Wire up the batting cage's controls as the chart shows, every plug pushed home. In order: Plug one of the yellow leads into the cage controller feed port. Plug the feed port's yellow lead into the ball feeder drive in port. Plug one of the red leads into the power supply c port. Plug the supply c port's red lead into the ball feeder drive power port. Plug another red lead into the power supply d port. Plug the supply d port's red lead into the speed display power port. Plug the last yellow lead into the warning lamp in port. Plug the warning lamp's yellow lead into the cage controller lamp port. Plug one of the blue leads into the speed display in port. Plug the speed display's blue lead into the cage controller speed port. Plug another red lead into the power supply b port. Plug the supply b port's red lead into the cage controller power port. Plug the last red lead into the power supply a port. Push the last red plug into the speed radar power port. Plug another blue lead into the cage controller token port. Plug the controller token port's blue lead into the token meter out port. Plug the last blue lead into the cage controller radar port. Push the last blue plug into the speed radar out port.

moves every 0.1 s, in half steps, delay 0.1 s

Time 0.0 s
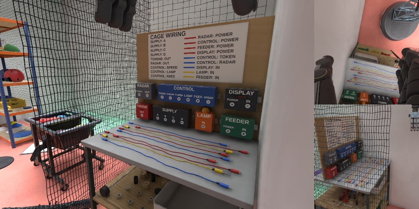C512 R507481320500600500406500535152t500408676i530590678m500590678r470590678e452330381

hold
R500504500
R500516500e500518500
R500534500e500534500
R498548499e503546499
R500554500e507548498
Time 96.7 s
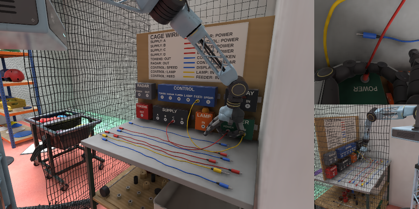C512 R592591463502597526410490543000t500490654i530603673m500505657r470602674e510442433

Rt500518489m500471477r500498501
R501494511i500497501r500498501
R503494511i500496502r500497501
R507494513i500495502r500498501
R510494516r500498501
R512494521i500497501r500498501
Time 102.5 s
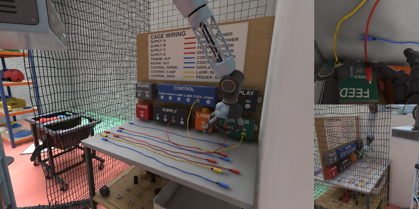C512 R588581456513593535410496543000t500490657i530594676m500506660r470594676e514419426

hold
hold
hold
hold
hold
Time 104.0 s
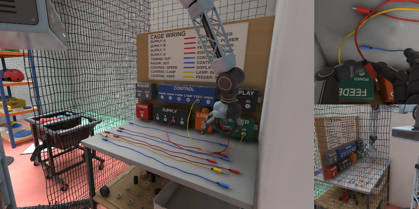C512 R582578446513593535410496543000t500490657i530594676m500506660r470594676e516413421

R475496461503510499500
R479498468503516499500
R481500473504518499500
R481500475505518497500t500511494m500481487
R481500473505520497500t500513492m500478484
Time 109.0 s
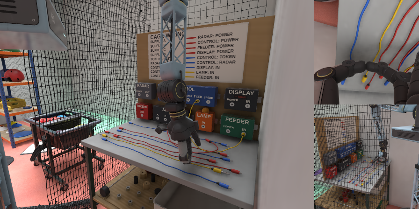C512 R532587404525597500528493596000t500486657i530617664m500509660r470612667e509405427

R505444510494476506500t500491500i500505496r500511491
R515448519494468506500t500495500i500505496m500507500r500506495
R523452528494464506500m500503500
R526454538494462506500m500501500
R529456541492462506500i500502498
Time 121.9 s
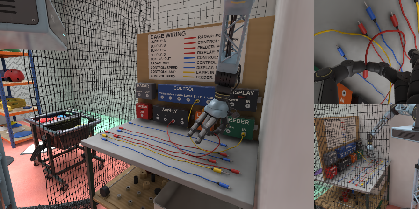C512 R566579440489599510408494462000t500485657i530601673m500509660r470605672e541425360

R514486488490522499500t500507497m500490495r500496502
R528500492488528498500t500508496i500498501m500488493
R532516498489532501500t500509495m500486492
R534524504489536501500t500510494m500484490r500497501
R531528508494538500500t500511494i500499500m500482489r500497501
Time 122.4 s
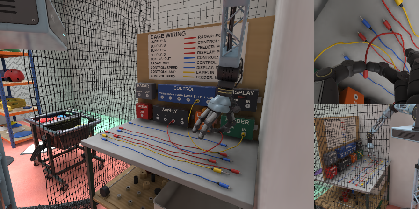C512 R571576437491600503402492483000t500486658i530595676m500509660r470600674e540421365

R530526518498538499500t500512493r500497501
R525528520502538501500r500497501
R521526526506538500500
R519524525511538499500
R516522524513536498500
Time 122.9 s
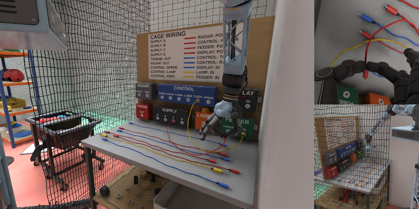C512 R578583441491600505402491517000t500486658i530594676m500508660r470595676e540429372

R516522522514536496500
R516520522514536494500
R520522529512528495500
R527522542509516497500
R532520552
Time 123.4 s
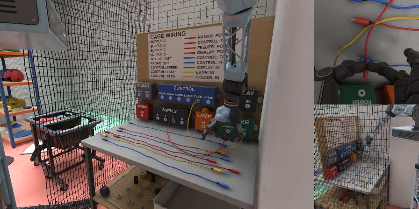C512 R583590449498598518412489547000t500486658i530594676m500508660r470595676e540436374

R532510552501502498500t500510494m500484490r500499500
R522502536t500509495i500499500m500485492r500499501
R509500518t500506497i500498501m500491495r500498501
R503498503i500499501r500499501
Rt500506497m500491495
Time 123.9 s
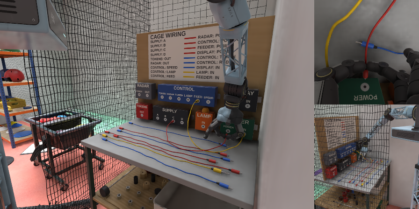C512 R589592458499598519413490548000t500486658i530593676m500509660r470594677e539442379

Ri500501500r500501500
R500500500i500512494r500512494
hold
Ri500511494r500511494
Ri500511493r500511493
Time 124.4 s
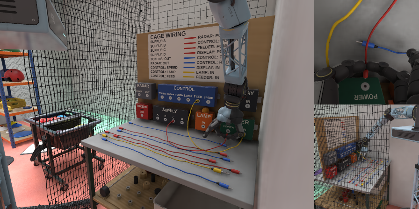C512 R589592458499598519413490548000t500486658i530602673m500509660r470602673e539442379

Ri500511493r500511493
Ri500511492r500511492
Ri500510492r500510492
Ri500510492r500509493
hold
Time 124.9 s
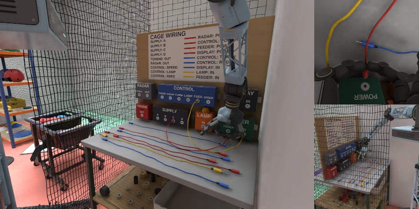C512 R589592458499598519413490548000t500486658i530618662m500509660r470618662e539442379

hold
R506488508
R510478516502498501500
R512482516
R507496511
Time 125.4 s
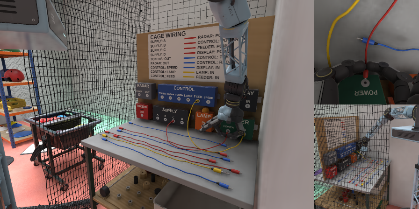C512 R590589460499598520413489548000t500486658i530625657m500509660r470624657e539442379

R506504508
R504504508
R501502504
R501496504
R499492504
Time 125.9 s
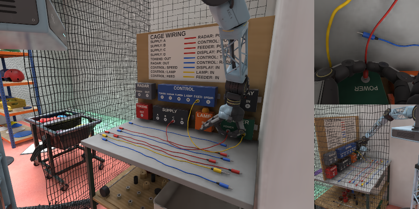C512 R591589462498598520413489547000t500486658i530625657m500509660r470624657e539443380

R499490504
R501490504
R502492507
R505494510i500501499r500502498
R507496513
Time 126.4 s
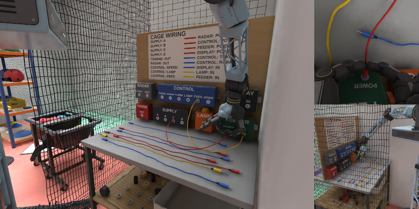C512 R591588462498598520413489547000t500486658i530625657m500509660r470624657e539442381

R507496513
hold
hold
R506494514
R507494517
R510494520
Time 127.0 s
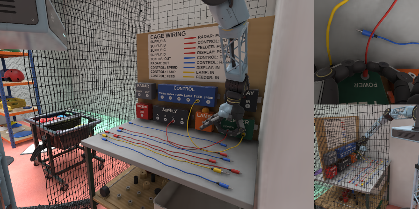C512 R591588463498598519413489547000t500486658i530626656m500509660r470626656e538443381

R510494520
hold
hold
R502492507
R498494499
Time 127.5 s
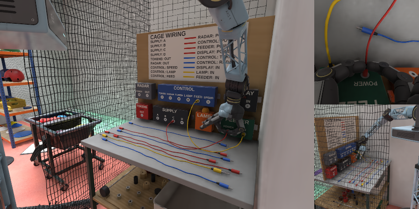C512 R592588464498598519413489548000t500486659i530626656m500509661r470626656e538444382

hold
R498496499500500500500
hold
hold
R498498499t500500499i500499501m500504499r500499501
R495498494t500496499m500509499
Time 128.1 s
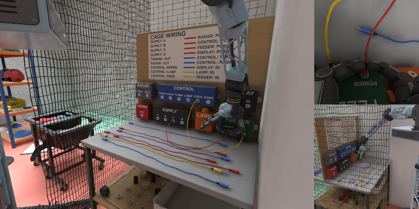C512 R592588464498598520413489548001t500485659i530626656m500509661r470626656e538443382

R490494486t500495498m500510498
R486488477t500495499m500506500
R482476465t500498500m500501500
R476466455500502500500e506442460
R472460449500508500500m500498500e504432459
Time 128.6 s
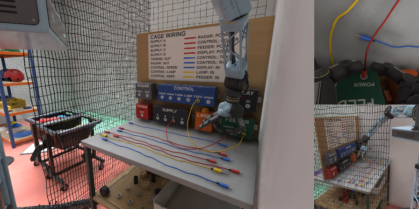C512 R588584458499598520413489548014t500481657i530625657m500518660r470625656e539437378

R469460451499516502500
R472462456499524502500
R475466461497530501500
R475464465497534501500
R473462464499536502500
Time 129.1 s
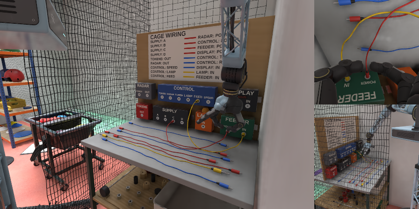C512 R582575447503598519424490564013t500481658i530625657m500516660r470625656e538418373

R472462464499538502500
R472462462497540501500
R471462466497540501500
R471464466498540499500
R470470463498540499500
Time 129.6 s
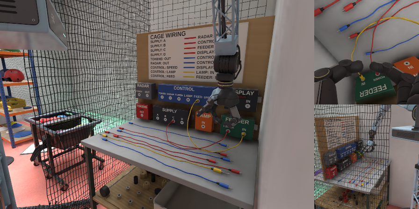C512 R575565437509598516451490586013t500481658i530625657m500516660r470625656e532399378

R468478463497540501500
R466492462497540501500
R466504460497540501500
R468516463499540502500
R471524466499540502500
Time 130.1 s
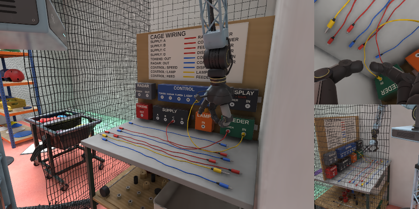C512 R567562427514598511485491598013t500481658i530625657m500516660r470625656e523387389

R474532469497540501500
R475534471497540501500
R477536474497540501500
R477536472497540501500
R481536475497540501500
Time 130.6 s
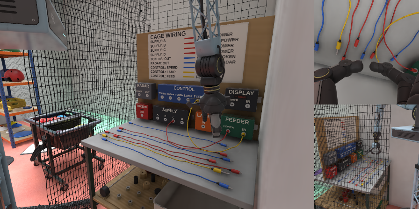C512 R560571418515599504525492596013t500481658i530625657m500516660r470625656e519391403

R481536479499538502500
R486538485500536500500
R493538489500532500500
R495546496498520499500
R498548499
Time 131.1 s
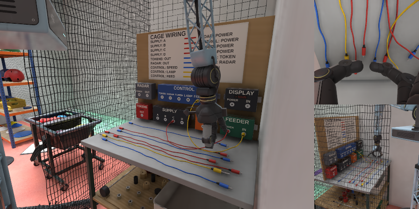C512 R557580414515599499551493586013t500481658i530625657m500516660r470625656e519398409

R498534499
hold
R500500500
hold
R499504502t500499500m500502500
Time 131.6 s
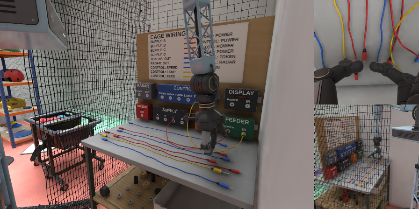C512 R557586414515599498552493585013t500481658i530625657m500516660r470625656e520404412

R492520504
R487538507500498500500
R487546507500496500500
R492544506
R497538503
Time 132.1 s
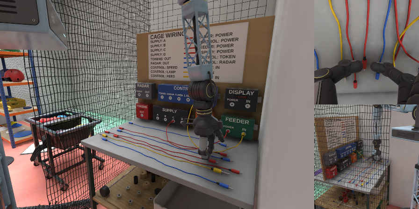C512 R555594416515599498551494586015t500480658i530625657m500518660r470625656e520412415

R498532499
R500520500
hold
hold
Rt500501501m500499500
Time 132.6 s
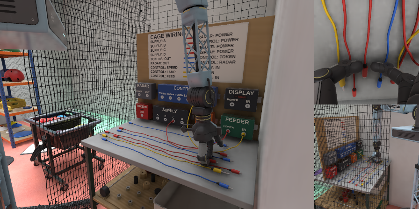C512 R554599416515599498551494586015t500480657i530625657m500518660r470625656e521416415

Rt500504501m500496500
hold
Rt500504501m500496500
Rt500503501m500496500
Rt500503501m500496501
Rt500503501m500496501
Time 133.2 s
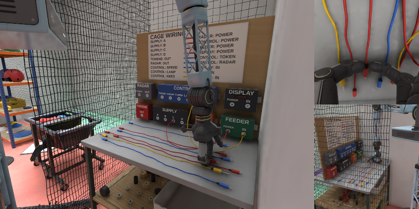C512 R554599416515599498551494586006t500484657i530625657m500513660r470625656e521416415

Rt500499501m500499500
Rt500504498i500497503m500493496r500497503
Rt500508495i500493506m500486491r500493506
R499500502t500512493i500493506m500481488r500493506
R490482505t500511494i500492506m500484490r500492506
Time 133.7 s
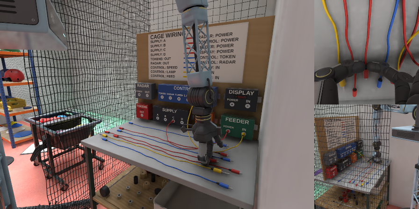C512 R554599416515599498551494586000t500485657i530622659m500509659r470622659e521416415

R478460510t500509495i500492506m500487493r500492506
R469442513t500507497i500492506m500490495r500492506
R463438511500498500500t500504498i500492505m500494498r500492505
R460442508499488502500t500503499i500494504m500497499r500493504
R456446505499478502500i500498501r500497501
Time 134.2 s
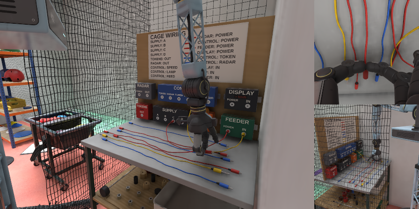C512 R549588418516599499550493586000t500486657i530610669m500508659r470610669e516406418

R448442500500468500500t500503499i500499500m500495498
R438438497501464498500t500504498i500501499m500495497r500502499
R429436492500460500500m500494497r500502499
R427436494500460500500t500505498i500502499m500493496r500502499
R427440504502460501500m500492496
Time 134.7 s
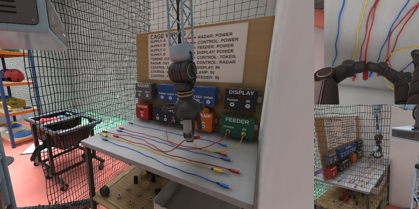C512 R532571418516599504521493598000t500487657i530608670m500508660r470608669e506386418

R429446520502460501500t500506497m500491495
R441464547500460500500i500499501m500490495r500499501
R457486570500460500500
R479510588500458500500t500507496i500497501m500489493r500497502
R497526589500458500500t500508496i500498501m500488493
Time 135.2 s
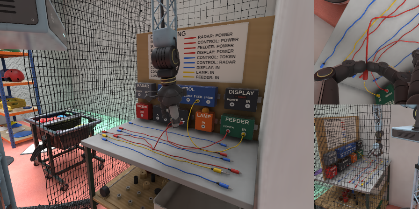C512 R518562426514598510488492599000t500487658i530608669m500508660r470608669e497378423

R508534588502460501500i500497501m500487492r500497501
R510536589502460501500t500509495i500497502m500486491r500497501
R510536587502460501500i500496502m500485491r500497502
R508536588502460501500t500510494i500497502m500484490r500497502
R510536587502460501500i500497502r500496502
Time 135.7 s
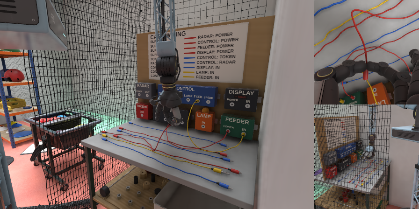C512 R519570449509599515453491588000t500488658i530604672m500508660r470604672e498387428

R510536587503460499500t500511494i500497502m500483489r500496502
R517534587503460499500t500511493i500496502r500497502
R519534588504460501500m500481488r500497502
R526534584504460501500t500512493i500497501r500496502
R531534581502462501500i500497501r500497501
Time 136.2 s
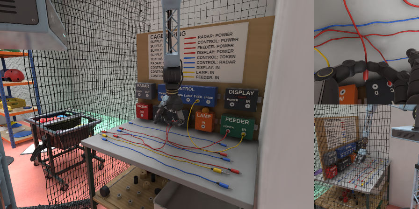C512 R521579472503598518425490565000t500488658i530599675m500508660r470599675e509401425

R530534577503474499500
R529534568503486499500
R525536554
R523534539502498501500i500499501r500499500
R514522521
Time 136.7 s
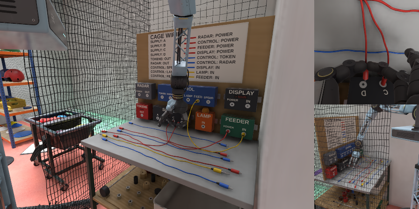C512 R529588491499598518413490548000t500488658i530596676m500508661r470596676e519420419

Rt500511493m500482488
Rt500508495i500498501m500487492r500499501
Rt500506497m500490495
Ri500507496m500490494r500506497
R500500500i500512494r500512494
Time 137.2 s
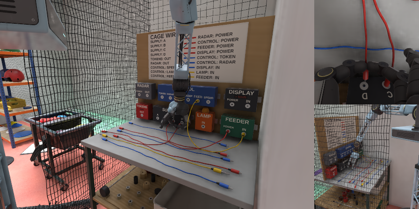C512 R530591494498598519413489548000t500488658i530594677m500508661r470594677e520425419

Ri500512494
Ri500511493r500511493
Rt500506496i500511493r500511493
Ri500511492r500511493
Ri500510492r500511492
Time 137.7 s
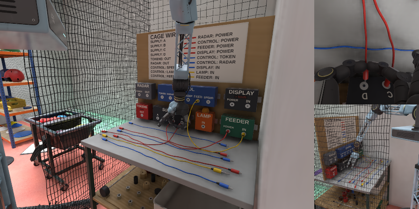C512 R530591494498598519413489548000t500488658i530611668m500509661r470610668e520425419

Ri500510492r500510492
hold
hold
hold
hold
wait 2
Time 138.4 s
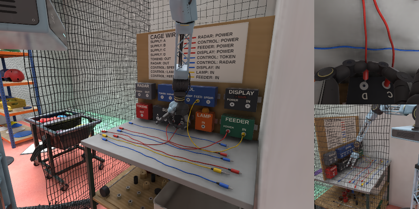C512 R530591494498598519413489548000t500488658i530625657m500509661r470624657e520425419

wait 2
R508496507
R515494513501500498500
R514496515
R507502513
R503504509
R504502508
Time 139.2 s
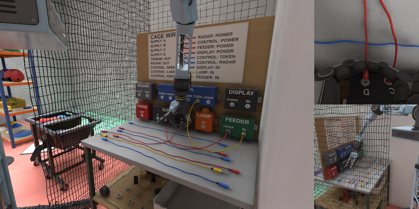C512 R533591496499598519413490548000t500488658i530625657m500509661r470624657e520427419

R503496505
R501488503
R501482503
R503480503
R505480506
